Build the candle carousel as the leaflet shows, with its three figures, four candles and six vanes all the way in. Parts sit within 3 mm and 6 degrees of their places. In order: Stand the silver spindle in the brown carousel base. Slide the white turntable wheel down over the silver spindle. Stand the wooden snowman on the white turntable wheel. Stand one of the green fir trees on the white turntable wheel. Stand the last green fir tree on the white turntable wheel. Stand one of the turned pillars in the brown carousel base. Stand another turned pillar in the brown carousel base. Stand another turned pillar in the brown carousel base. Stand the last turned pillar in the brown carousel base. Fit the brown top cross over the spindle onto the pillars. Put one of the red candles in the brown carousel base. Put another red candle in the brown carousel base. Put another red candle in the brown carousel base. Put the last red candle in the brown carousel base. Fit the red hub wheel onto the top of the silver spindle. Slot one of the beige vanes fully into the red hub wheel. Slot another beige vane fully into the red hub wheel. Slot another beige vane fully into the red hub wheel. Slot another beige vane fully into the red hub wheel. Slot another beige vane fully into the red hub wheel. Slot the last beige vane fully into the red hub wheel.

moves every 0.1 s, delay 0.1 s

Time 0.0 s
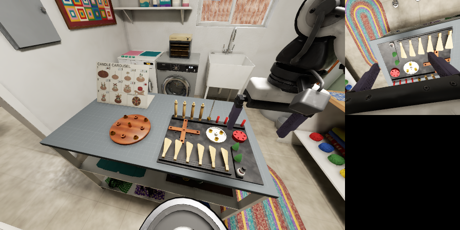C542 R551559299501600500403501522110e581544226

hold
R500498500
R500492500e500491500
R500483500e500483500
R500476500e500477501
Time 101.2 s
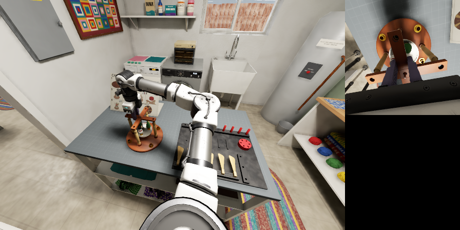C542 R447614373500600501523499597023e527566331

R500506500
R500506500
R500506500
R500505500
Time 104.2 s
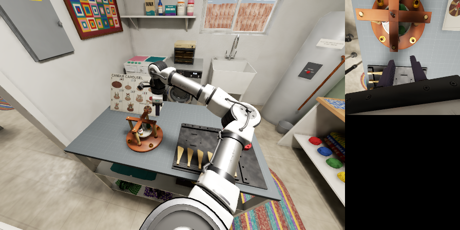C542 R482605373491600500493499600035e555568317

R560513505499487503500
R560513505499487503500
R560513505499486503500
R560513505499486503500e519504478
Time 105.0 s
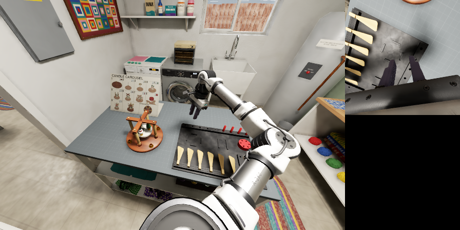C542 R532616376482598491455500589031e574577299

R561512504499488502500e503492496
R561512505499488502500e499498502
R561514505498488502500
R560516505498489501500
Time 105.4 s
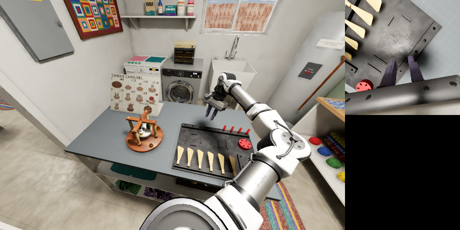C542 R557620377480597485440500580027e576575297

R555518504498490501500
R548519503499492501500
R534517502499494500500
R521514502500496499500
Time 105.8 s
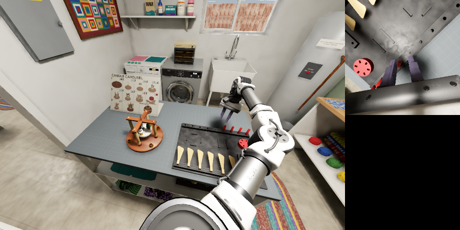C542 R580627378479595479429499571027e571577303

R509508502500498499500
hold
hold
hold
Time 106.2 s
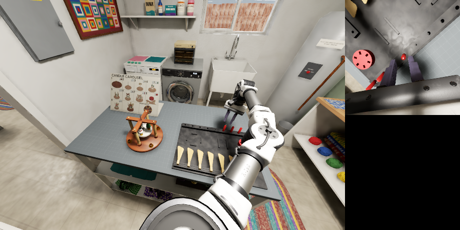C542 R586631379479595478427500568027e569579306

R498508500
R497517499
R498525498
R499526499
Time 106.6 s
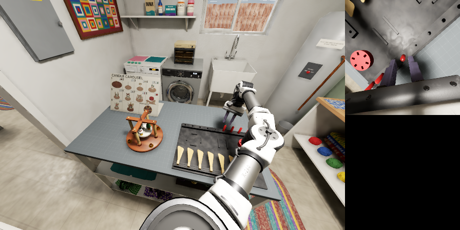C542 R585634379480596478427500568027e570580305

R499522500
R500516500
R501508500
hold
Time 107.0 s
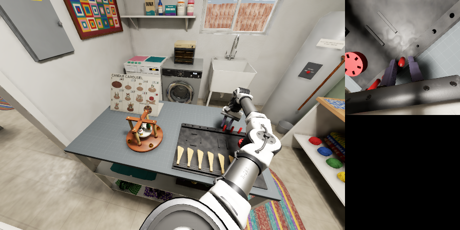C542 R585643378480596478427500568027e570585305

R500500500
R500500500500500500473
hold
hold
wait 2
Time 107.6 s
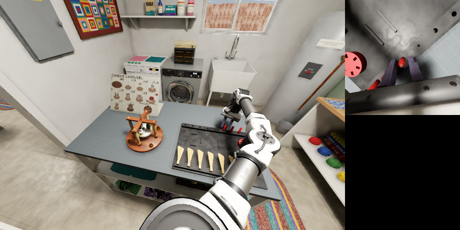C542 R585644378480596478427500568027e570585305

hold
hold
hold
R500492500
R500483500
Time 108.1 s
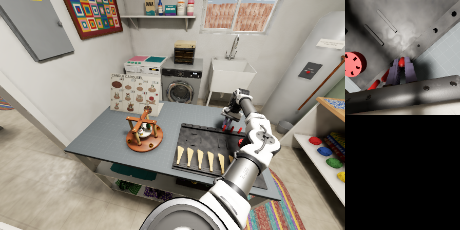C542 R585644378480596478427500568011e570585305

R499476500501498499500
R495476501501497498500
R484478504503495498500
R470482508504493497500
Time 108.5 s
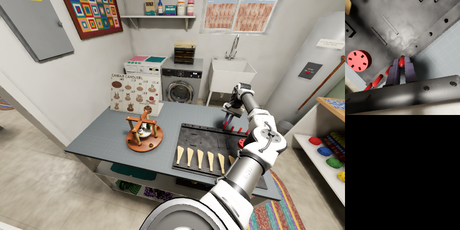C542 R584634379482596479425501566011e571581304

R455487511505491497500
R444493513505490497500
R439498514505489497500
R438499515506489497500
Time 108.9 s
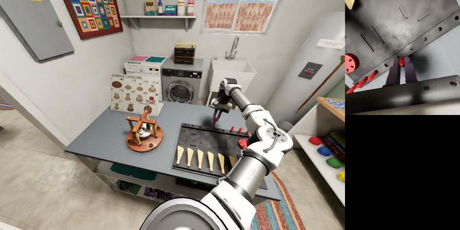C542 R564630384490598484417500555011e572578302

R438500514505488498500
R437500514505487498500
R437501514504487499500
R438501514503487499500
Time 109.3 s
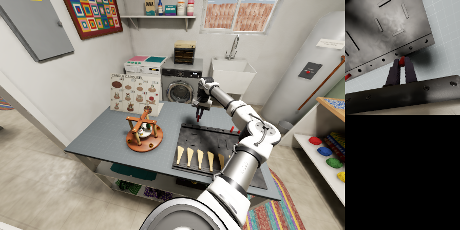C542 R539630390496599490408500540011e567577308

R438502514502487500500
R437502514502487500500
R437502513501487500500
R437501513499486500500
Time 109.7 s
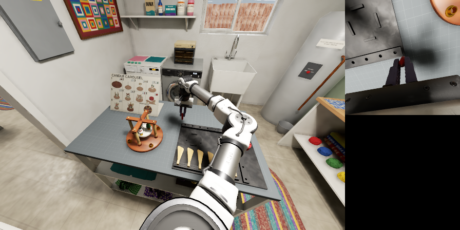C542 R513631396498600492402500522011e556577318

R438501513498486500500
R438501512497487500500
R438501512497487500500
R437501511496487500500
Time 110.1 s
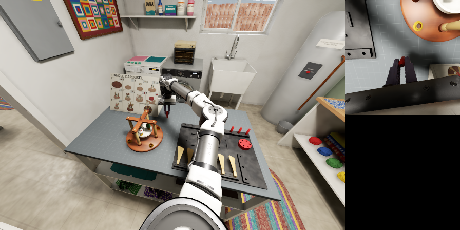C542 R487631401500599488400500503011e536577329

R437502509495488500500
R438502506495488499500
R442502501495489499500
R447502496495490498500
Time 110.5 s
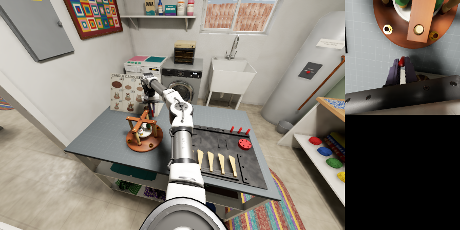C542 R461632405503598481401500485011e506578336

R455503486495492498500
R463505476495493498500
R475505474495494499500
R484505477496496500500
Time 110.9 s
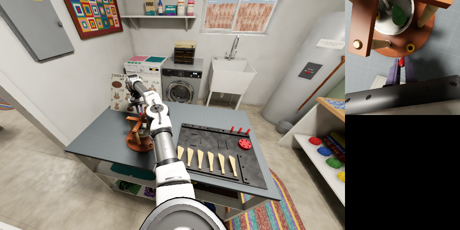C542 R443633398508596474404501473011e484579335

R492504485498498500500
hold
hold
hold
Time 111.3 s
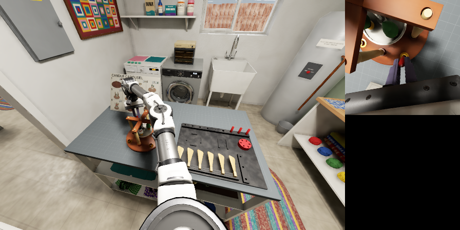C542 R440635393509596472404500470011e487580335

hold
R500501500
R499503499
R499505499
R499505499
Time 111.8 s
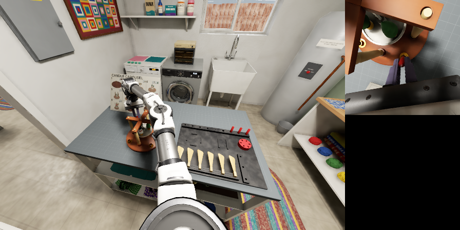C542 R440635393509596472404500471011e487580335

R500505500
R500505500500500501500
R500505500
R500505500
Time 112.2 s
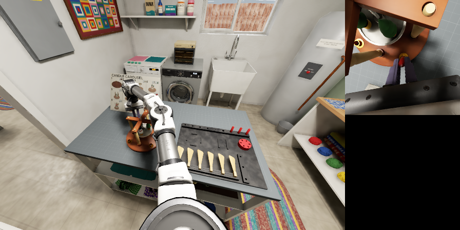C542 R440637393508596472404500471011e487581336

R500506500
R500506500
R500505500
R500505500
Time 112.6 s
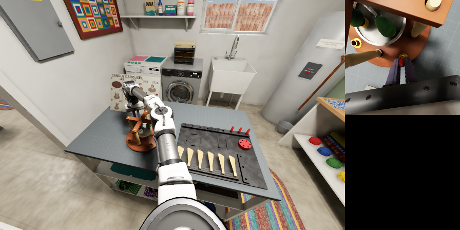C542 R440640393508596472404500471011e487582336

hold
R500501500500500500516
R500500500
hold
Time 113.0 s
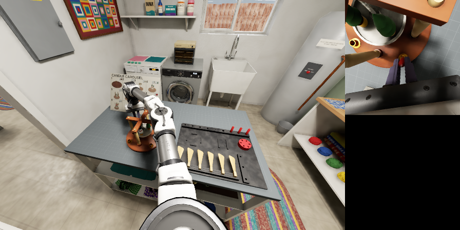C542 R440641393508596472404500471012e487583336

hold
hold
hold
R499489503
R498477507
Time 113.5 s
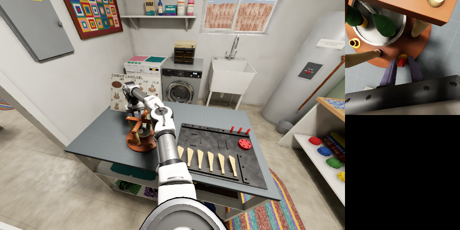C542 R440641393508596472404500471027e488583336

R498469510501502500500
R501469512502504500500
R511474516504506501500
R523481518505508501500
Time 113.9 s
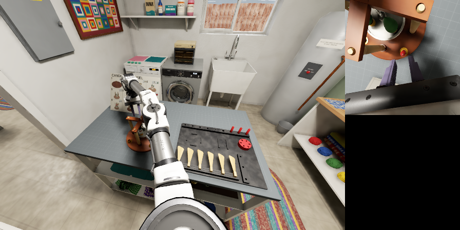C542 R440628397507596473403500474027e481578334

R540488518506510501500
R551492514506512501500
R560496507507514501500
R562498499506514501500
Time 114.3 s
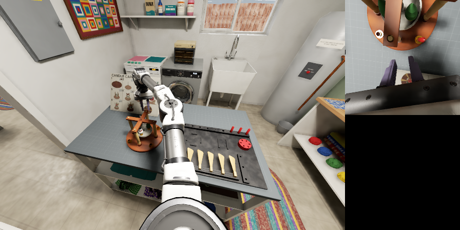C542 R457624403502598481401500489027e497574336

R562500494505514501500
R561500491504514500500
R561500489504515500500
R561500488503515500500
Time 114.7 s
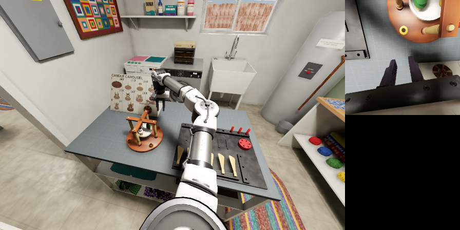C542 R483624401499599489400500510027e528573332

R562500488502515500500
R561501488501516500500
R561501488500516500500
R561501487499515500500e535504475
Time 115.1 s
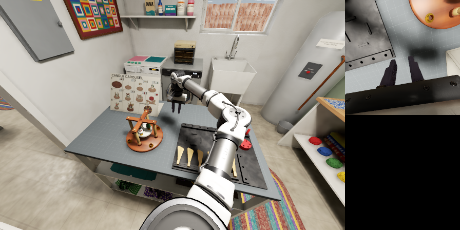C542 R508624395497600493405500532027e551573321

R561500487498515500500
R561501487498515501500
R561500487497515501500
R561501486497515502500
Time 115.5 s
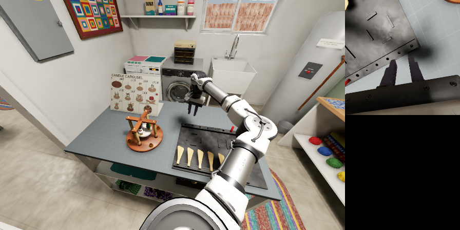C542 R534624390495600492414499552027e564574310

R561501486496515502500
R561501486496514503500
R560501487496513503500
R560502487496513503500
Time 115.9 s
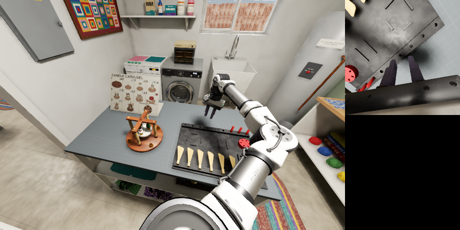C542 R559624383489599488427500568027e572574301

R560503487496512504500
R560505487496511504500
R556508489496510504500
R548512491496509504500
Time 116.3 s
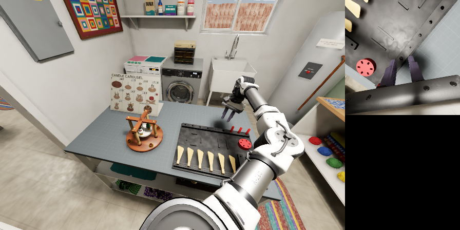C542 R584625378480597486440500580027e575576298

R534513495497506503500
R522511498499504501500
R510506500
R503503500
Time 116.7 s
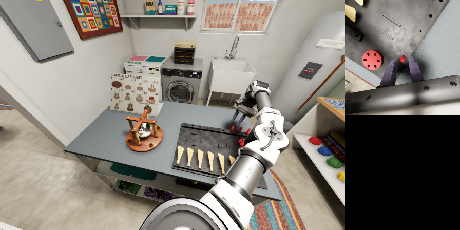C542 R597630375474595485447499585027e571578304

R500501500
hold
R500501500
R500508501499500500500
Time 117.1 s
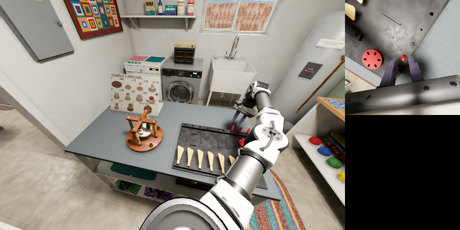C542 R597630375475596485447500585027e570578304

R500517500
R499525500
R500526500
R500522500
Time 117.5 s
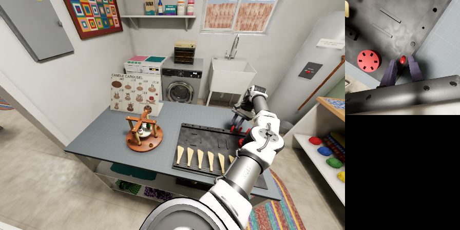C542 R597638375475595484447500585027e570581305

R500516500
R500508500
R500503500
hold
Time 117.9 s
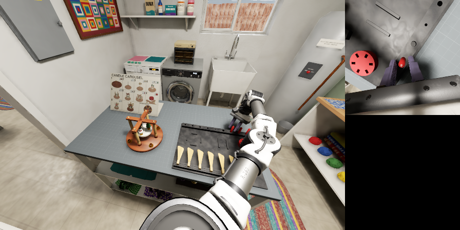C542 R597643376475595484447500585027e570585305

R500500500500500500473
hold
hold
hold
hold
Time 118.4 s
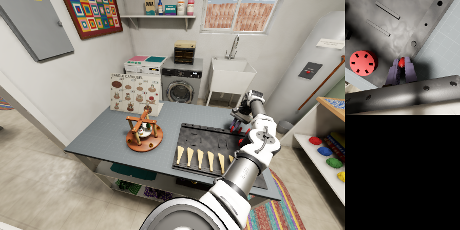C542 R597643376475595484447500585011e570585305

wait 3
R500492500
R500484500
R500477500
R497476500
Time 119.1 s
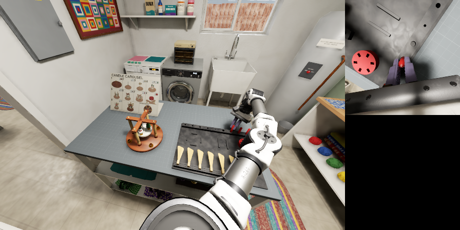C542 R597640376475595484447500585011e570583305

R486478501
R473482501
R458486503
R447491503
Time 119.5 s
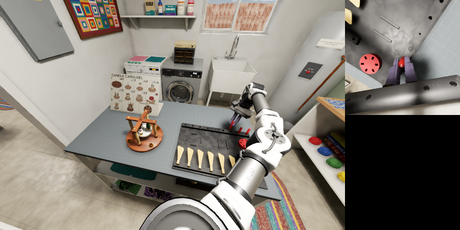C542 R591631376475596484447501585011e573579301

R440496504
R438498504
R437500504
R437501504
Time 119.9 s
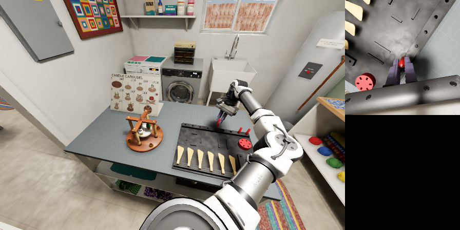C542 R568629378476596484447501585011e576579297

R437501504
R438501504500500501500
R438501504
R438502504
